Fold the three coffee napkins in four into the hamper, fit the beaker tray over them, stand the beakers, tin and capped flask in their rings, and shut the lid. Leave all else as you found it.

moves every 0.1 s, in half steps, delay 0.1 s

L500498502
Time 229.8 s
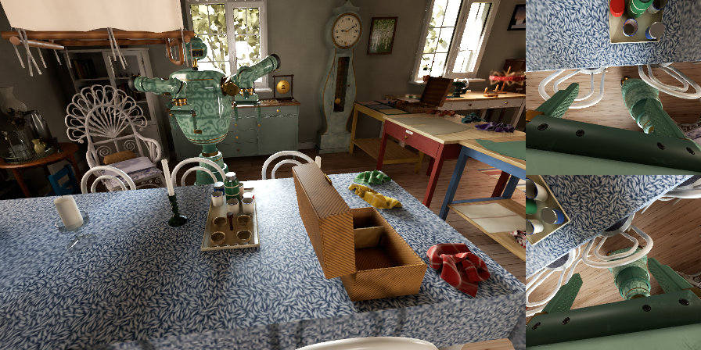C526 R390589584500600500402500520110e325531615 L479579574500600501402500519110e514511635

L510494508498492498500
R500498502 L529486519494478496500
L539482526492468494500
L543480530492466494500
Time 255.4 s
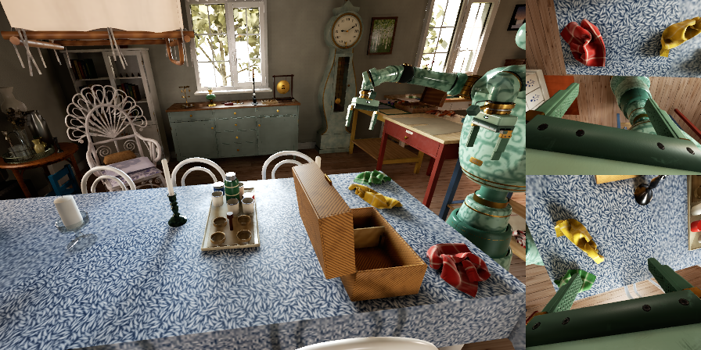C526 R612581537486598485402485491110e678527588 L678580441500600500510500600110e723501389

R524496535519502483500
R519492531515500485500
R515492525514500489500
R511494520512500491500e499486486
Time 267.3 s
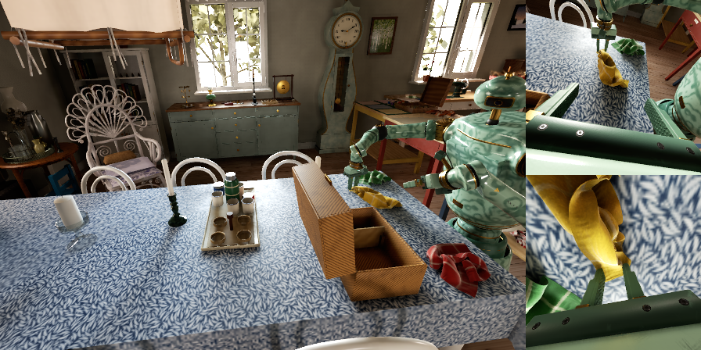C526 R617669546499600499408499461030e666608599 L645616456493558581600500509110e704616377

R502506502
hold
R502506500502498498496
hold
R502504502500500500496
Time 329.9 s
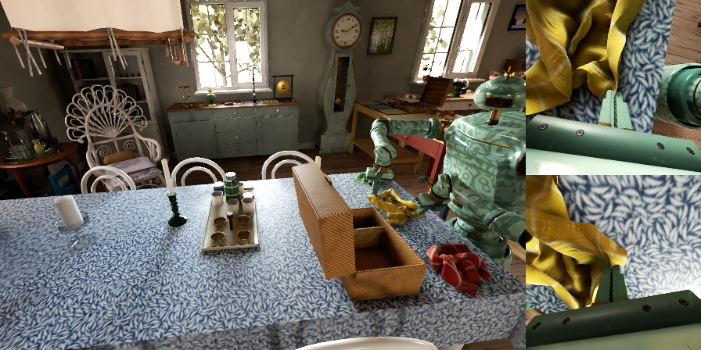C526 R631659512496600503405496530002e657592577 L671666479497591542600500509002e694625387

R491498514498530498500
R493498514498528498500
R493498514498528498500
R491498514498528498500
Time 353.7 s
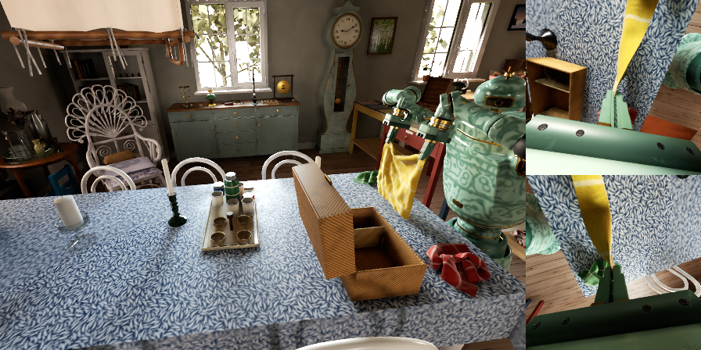C526 R649601534478597498403478492002e677561604 L654599474478597498597522509002e682561406

R534502504 L536506504
R524504503 L526506503
R520506501 L520506501
R520508501 L518506501
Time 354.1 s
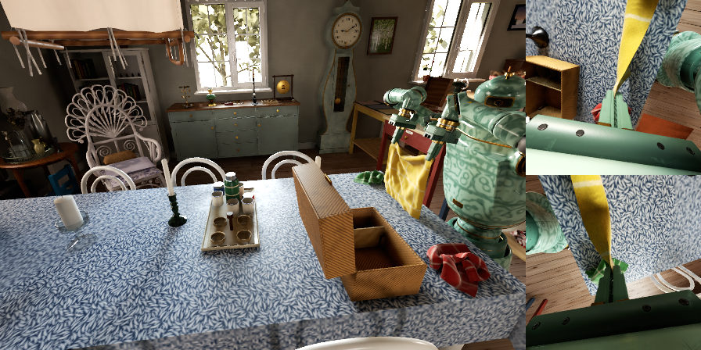C526 R656602534479598498403479492002e679560606 L661601475479598498597521508002e684559405

R520506501 L520506501
R518506503 L520506501
R512504501 L512504501
hold
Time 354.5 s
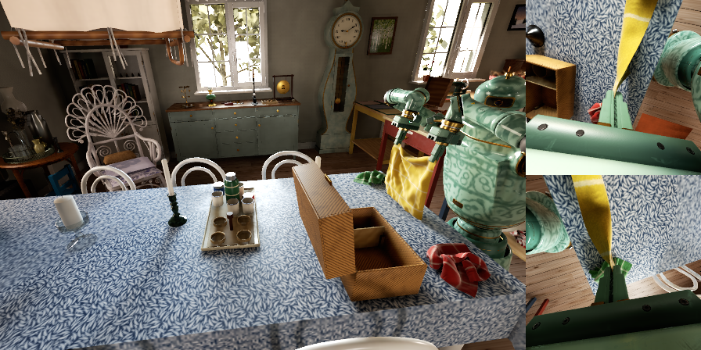C526 R659604535479598498403479492002e680560607 L665602475479598498597521508002e684559405

hold
hold
hold
hold
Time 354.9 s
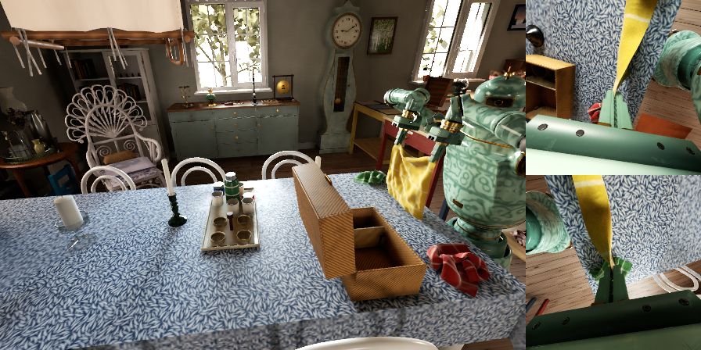C526 R660604535479598498403479492002e680560607 L665602475479598498597521508002e684558405

hold
hold
hold
hold
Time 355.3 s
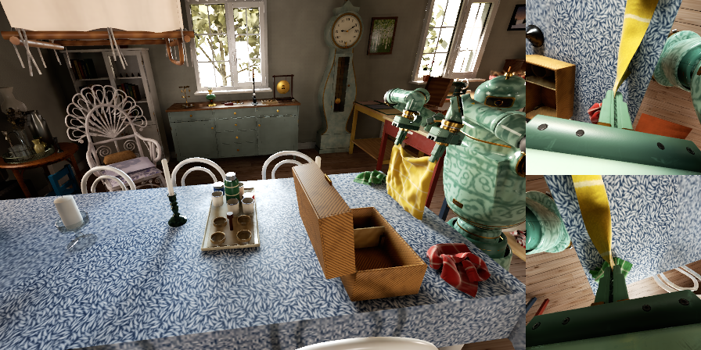C526 R660604535479598498403479492002e680560607 L665602475479598498597521508002e684558405

R494506500500500498500 L494508500502500498500
R488516499 L488516499
R484520499500500496500 L484520497500500498500e486528497
R484518499 L484518499500500498500e486524503
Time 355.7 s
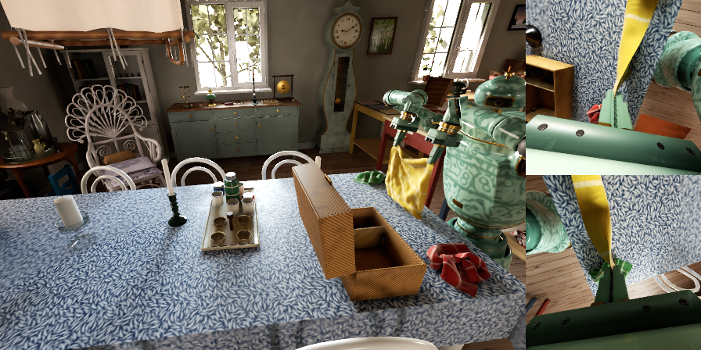C526 R658606535480598498402480491002e679561607 L663604475480598498598520509002e683560405

R484518499500500498500 L484518499500500496500
R484518499502500498500 L484520499
R484518497502500496500 L484520499500500498500
R484518497 L484518499502500498500
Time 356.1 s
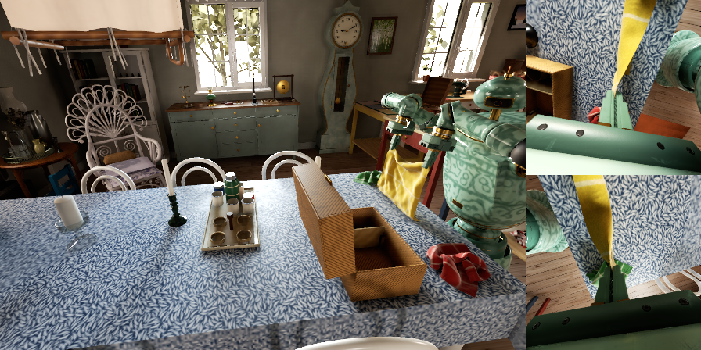C526 R654610534483598499402483491002e677564606 L659609475483598498598517508002e681565405

R484520499500500498500 L484518499502500498500
R486520499500500498500 L484518497500500498500
R484518499500500498500 L484520499500500498500
R484518499500500496500 L484520499500500496500
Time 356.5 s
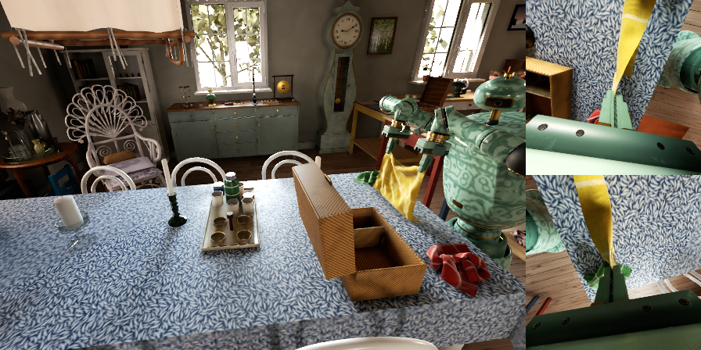C526 R650615534485599499401485491002e674568605 L655613474485599499598515509002e679569405

R482518499500500496500 L482520499502500496500
R480520497500500496500 L478520497502500496500
R478520497500500496500 L478520497500500496500
R478520499500500496500 L478520497500500496500
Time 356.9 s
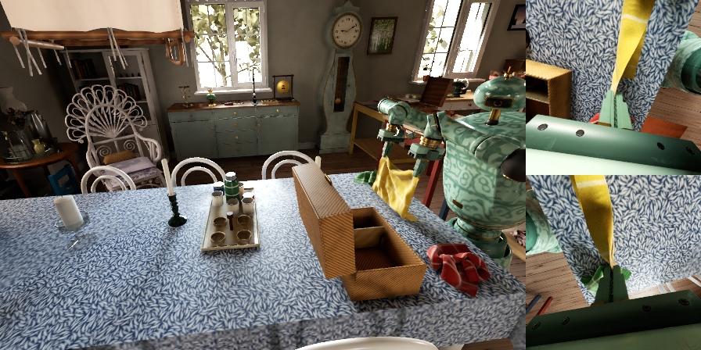C526 R646619533489599499401488491002e672571603 L651618474488599500599512509002e677574405

R478520499500500496500 L480520499500500496500
R480522497502500494500 L478520499502500494500
R478520497 L478520497502500494500
R478520497500500496500 L478520497500500496500
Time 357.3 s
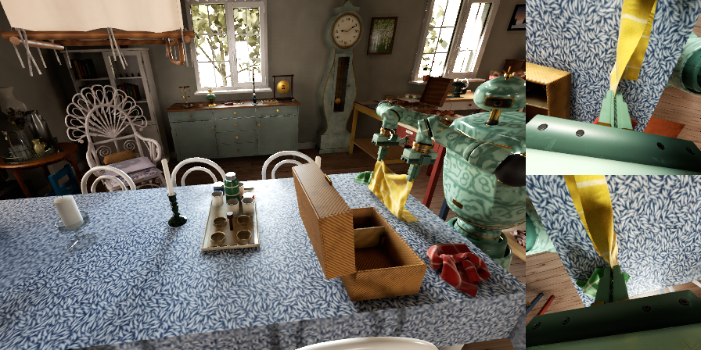C526 R641624533493600500401493491002e669574601 L646622473493600500599507509002e675578406

R480520497500500496500 L480520499500500496500
R480520497500500494500 L478520499500500496500
R478520497500500494500 L478522497502500496500
R478520499500500496500 L478520497502500496500
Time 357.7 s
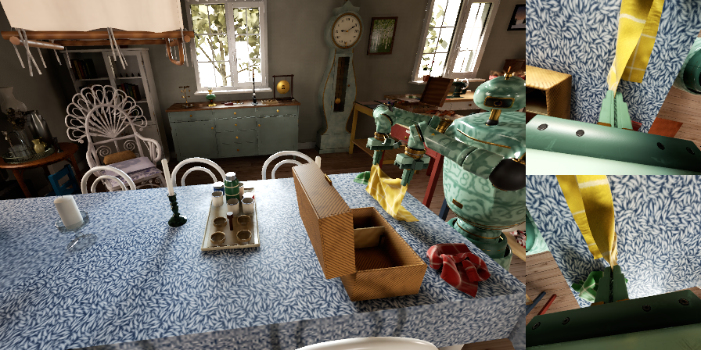C526 R636628533497600499400497491002e667578599 L641627473496600500600504509002e674582408

R478520499502500496500 L480520497500500494500
R478520497502500496500 L478520499500500494500
R478522497 L478522497
R478522497 L476522497
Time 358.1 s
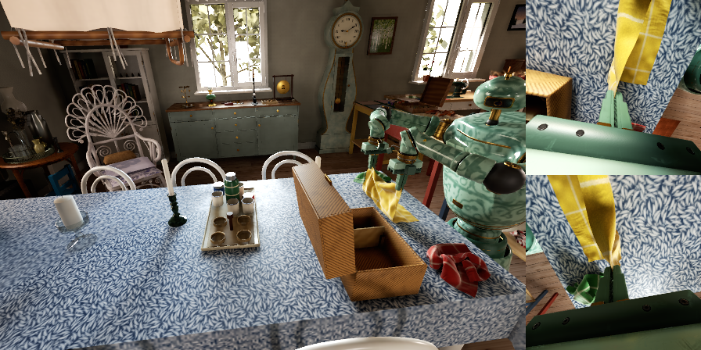C526 R631633532500600500400500491002e665581596 L636632473501600500600499509002e672586410

R478520497 L478520499
R476520497 L478520499e494526510
R476522497 L476522497
R476522497 L476522495
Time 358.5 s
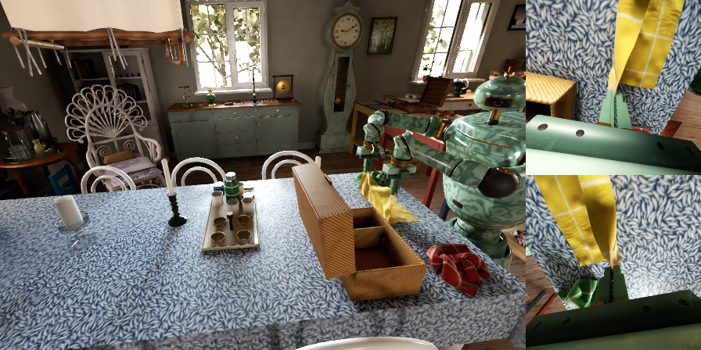C526 R625638532500600500400500491002e663585594 L631637472500600500600499509002e671591412

R478522497 L476522497
R478520499 L476520499
R476522497 L478522497
R476522497 L478522497
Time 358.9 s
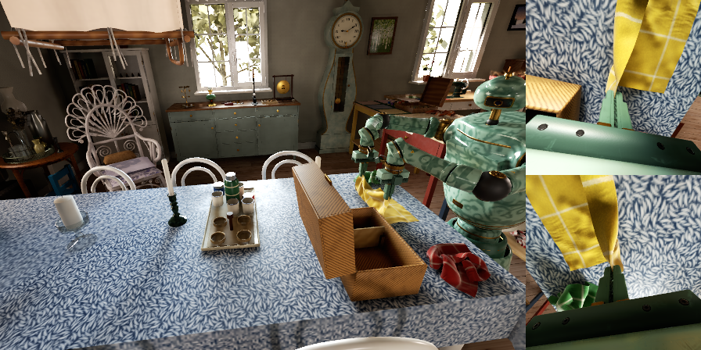C526 R620643531500600500400500491002e661588591 L625642472500600500600500509002e670595415

R478522497 L476522497
R478518497 L478520499
R486512499 L488512499
hold
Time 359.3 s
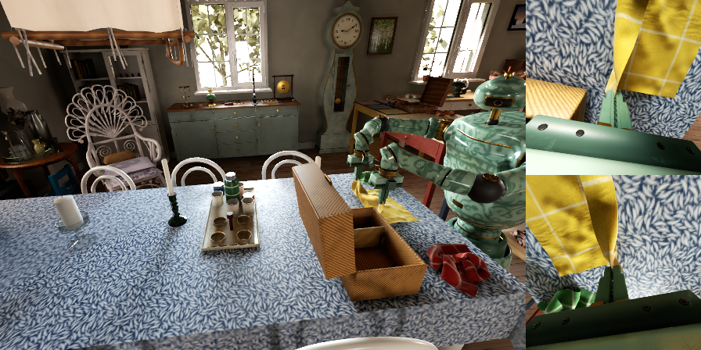C526 R615648531500600500400500491002e659592587 L620647471500600500600500509002e669599418

hold
hold
L500498500
hold
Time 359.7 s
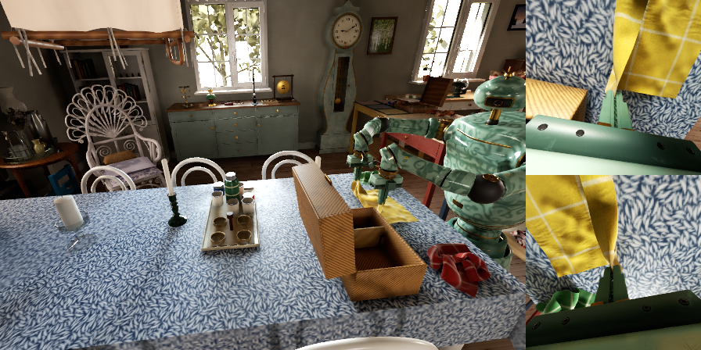C526 R615648531500600500400500491002e660592587 L620647471500600500600500509002e669599417

R504498500 L504498500
R510496502498498502500 L514494501500498502500
R514496501 L522492501
R518496501500498504500 L528490501500498502500
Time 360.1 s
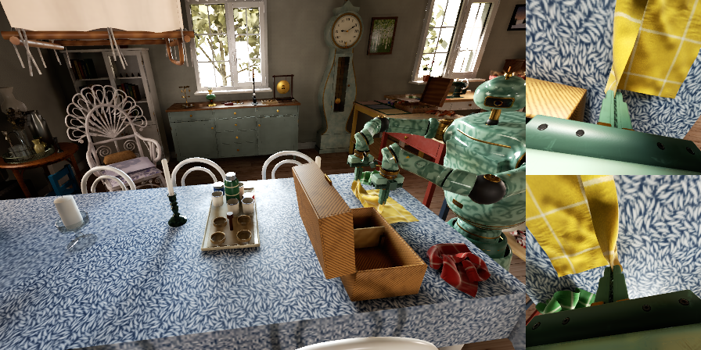C526 R616648531499600500400499490002e660592588 L622646471499600500600501509002e669599417

R518496501500498504500 L530490501500496502500
R518496501498498502500 L530490501500496502500
R518496501498498502500 L528490503498498502500
R518496501500496504500 L528490503498498502500
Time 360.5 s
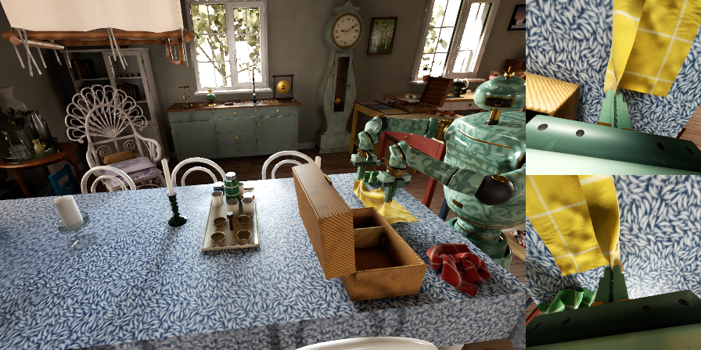C526 R620647531496600499401496489002e661592592 L629644471496600500599504512002e671597412

R518496503500498504500 L528490501500498504500
R520500503498498504500 L528498501500498504500
R520506501498498504500 L528504501
R520508503500500504500 L528508501498498502500
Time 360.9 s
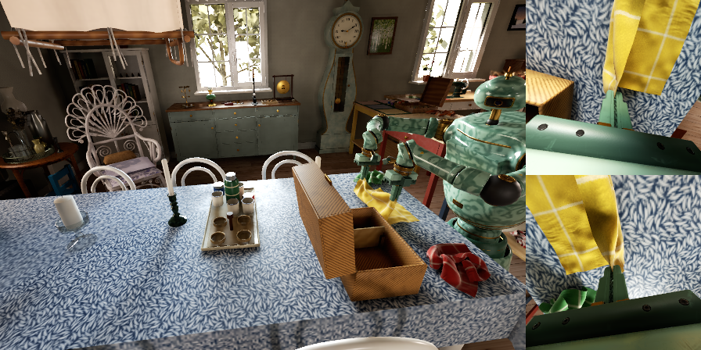C526 R623647531493600498401493487002e663592595 L634643471494600499599506513002e672596409

R522508503500500504500 L526508503500498504500
R522506503498498504500 L526506503500500506500
R522506503498498504500 L526506501500500504500
R522508501500500504500 L526508501498498504500
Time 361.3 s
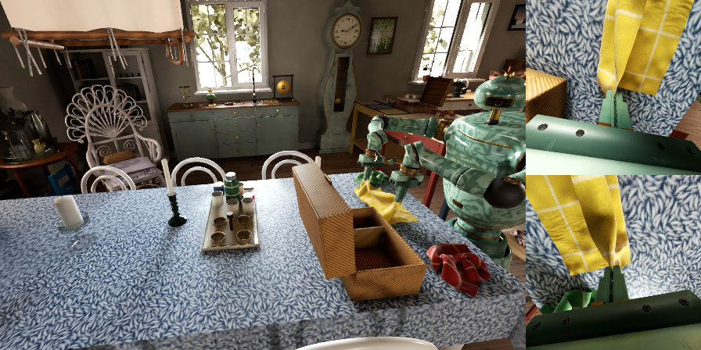C526 R628649532490599498401490487002e664593598 L639645472490600499599510513002e673596406

R522508501500500504500 L526508501498498504500
R520508503500498504500 L526508501498500504500
R520508503498498504500 L526508503500500504500
R518510501498500504500 L524512503500498504500
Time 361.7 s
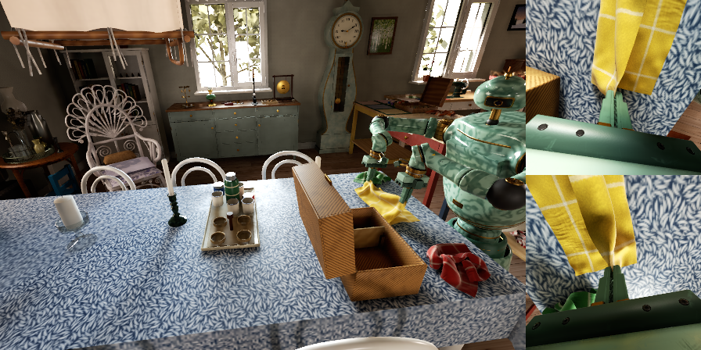C526 R633651532486599497402486486002e666594601 L645647472487599498598513514002e674596404

R516510501500500506500 L522516501500498504500
R516512501500498506500 L520518501498500506500
R516512501498498506500 L520518501498500506500
R516512503 L520518503498498506500
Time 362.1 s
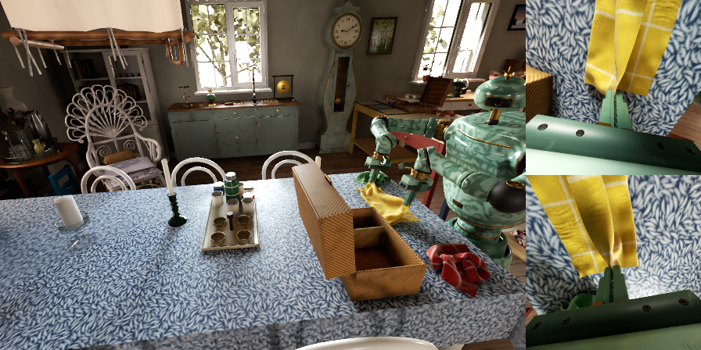C526 R635654533483598497403482485002e667595603 L649651472483599498598517514002e675598403

R516512503498500504500 L518518503500498506500e502518498
R514512501498500506500 L520518501500500506500e504520496
R514512501500498506500 L520518501498500506500
R516512501500498506500 L520518501498498506500
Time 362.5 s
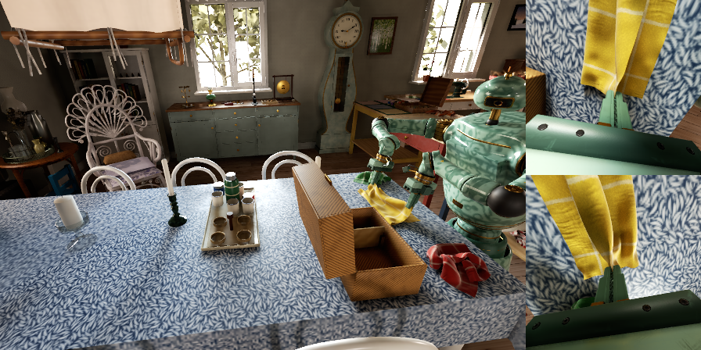C526 R638657533479598496403479485002e668598605 L653655473479598497597521515002e675601403

R516514503498500506500 L518520501498498504500
R512516503498500506500 L516520501498500506500
R510520502500500506500 L514522501498500506500
R510520500500500506500 L514524501500500506500
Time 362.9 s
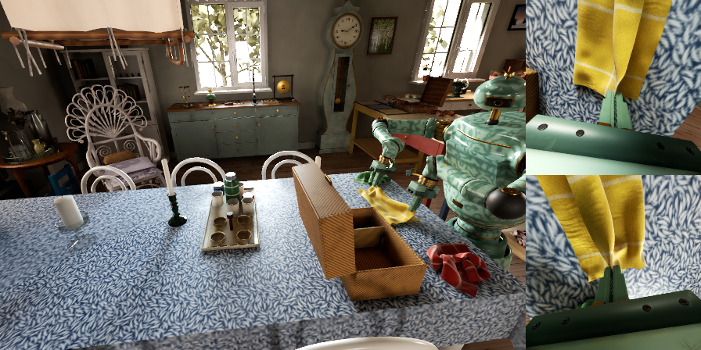C526 R641661534474597496405474485002e670601606 L657660473475597496595526515002e675604403

R510518500498500506500 L514526501500500506500
R510520502498500506500 L514524501498500508500
R510518502498500506500 L514522501498500506500
R506510502 L508514502
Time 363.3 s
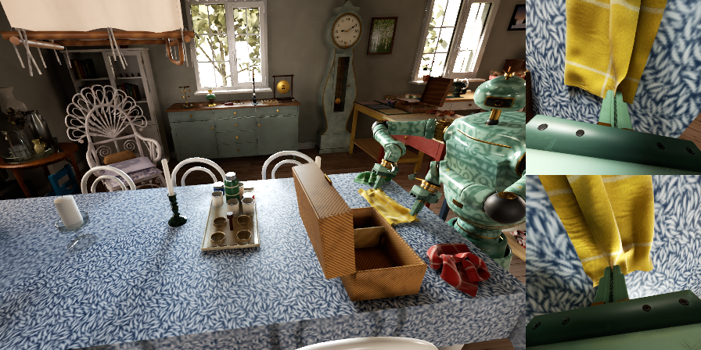C526 R643665534470595495406470485002e670603607 L660665473470595495594530515002e676607403

L504504502500500502500
R502500500
hold
hold
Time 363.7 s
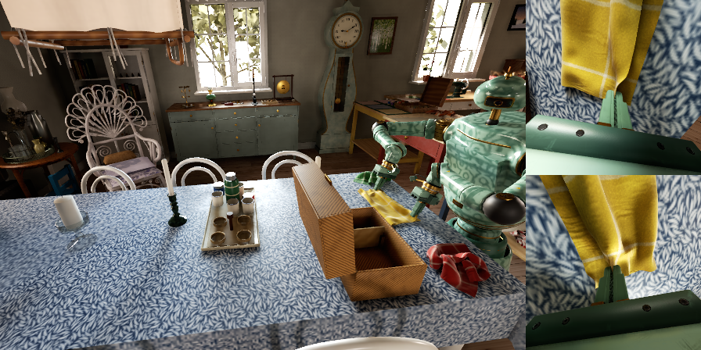C526 R644666534470595495406469485002e671604608 L660666473469595495594531515002e676609404

R502502502 L504502502
R504504502 L508504504
R504506504 L512506503
R504506504502498500500 L512506503
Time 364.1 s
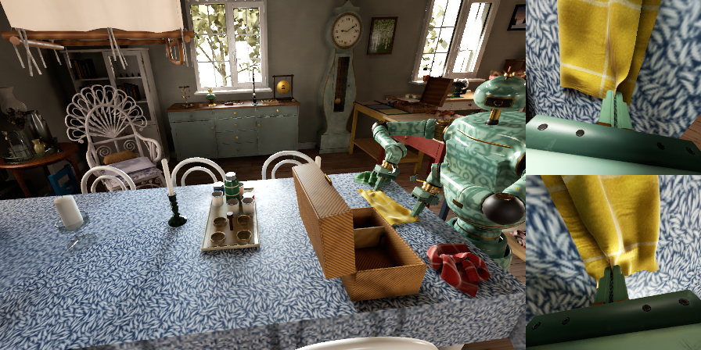C526 R644666534469595495406469485002e671605608 L661667474469595495594531515002e676609404

R504506502 L508504502
R504506500500500500500
hold
hold
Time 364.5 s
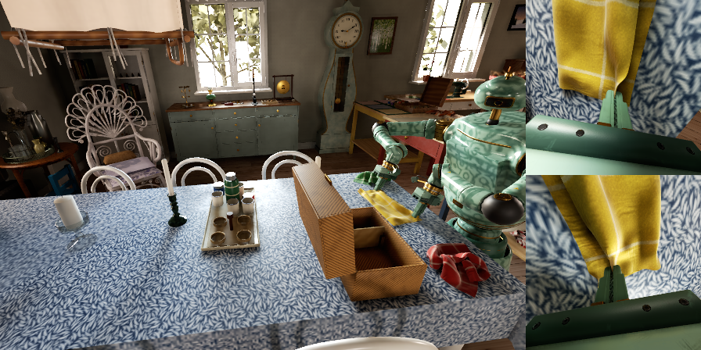C526 R645666534469595495406468484002e671605608 L663668474469595495594531515002e676609405

hold
hold
L498500500
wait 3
R500500500500500500500
hold
hold
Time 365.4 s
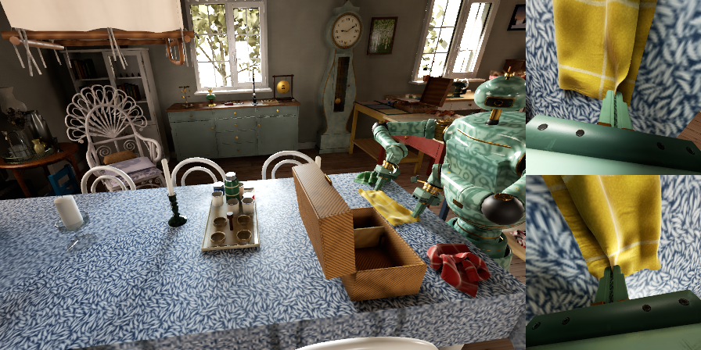C526 R645666534469595495406468484002e671605608 L663668474469595495594531515002e676610405

hold
R500500500
hold
hold
R502500500
hold
R500500500
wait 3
R500500500500500500528 L500498500500500500520
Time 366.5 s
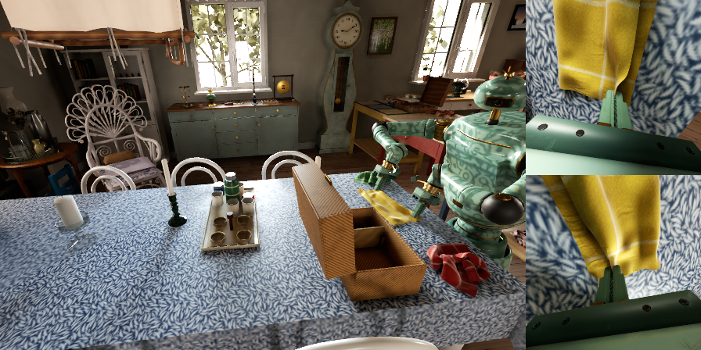C526 R644666534469595495406468485002e671605608 L663668474469595495594531515002e675610405

hold
L500500500
R502498500
hold
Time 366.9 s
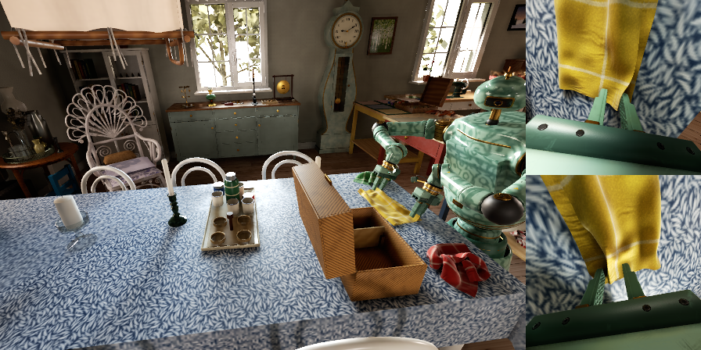C526 R644666534469595495406468485030e671605608 L662668474470595495594531515022e675609405

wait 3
R502496500500500498500 L502496500500500498500
R504492502502500494500 L506488502500500494500
R504484504502500492500 L510480502502500492500
R504480502502500490500 L512478501502500492500
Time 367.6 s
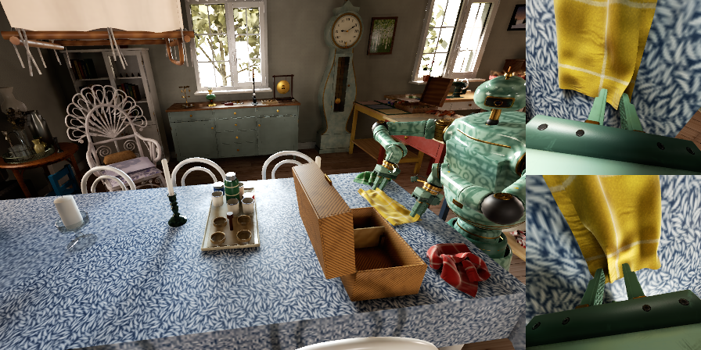C526 R645665535472596495406471484030e671603608 L663666474472596495595528515022e675607405

R506478502502502490500 L512478499502500492500
R506476502504502490500 L510478502502500490500
R506474502502504490500 L508476500502498490500
R502470502500514490500 L502472496502494492500
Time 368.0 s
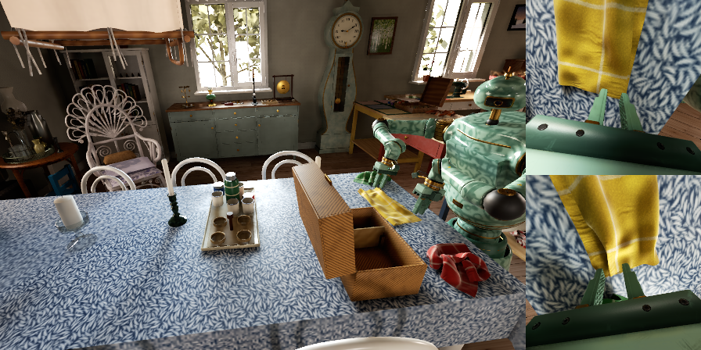C526 R646660535479598497403479485030e670599607 L665661474479598497596522516022e675603404

R502470504499524488500 L496466490502492494500
R502468502499526488500 L492464490502490494500
R502468502499526488500 L492464490502490494500
R502468502500528490500 L492464490502490494500
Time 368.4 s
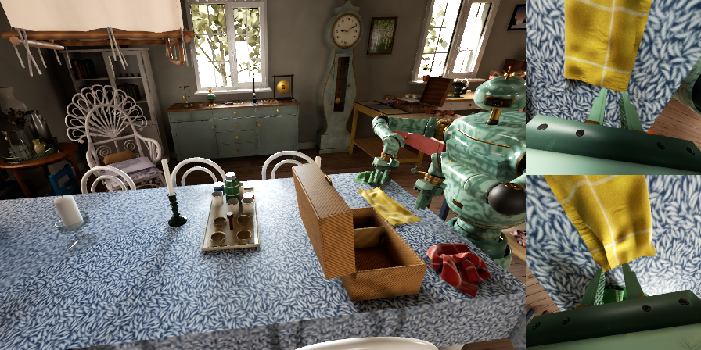C526 R646655535486599499401486499030e669594606 L664655473483599497596517521022e675598402

R502470502500528490500 L494464490502490494500
R502468502499526488500 L494464490502490494500
R502468502499526488500 L492466490502490492500
R502468500499526488500 L491466488502490492500
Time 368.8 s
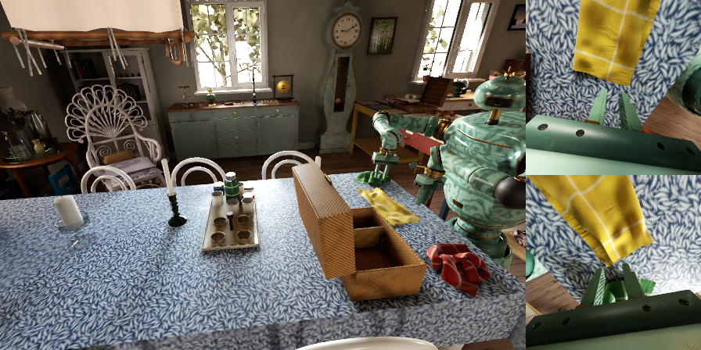C526 R646648536494600500402494519030e669588605 L662648471488599497595513529022e676592400

R502470500500528490515 L494466490502490494540
R500478500500532496500 L494470494502492498540
R500484502500534498500 L494474496502494500540
R500484500500534500500 L494476498504494500539e504496496
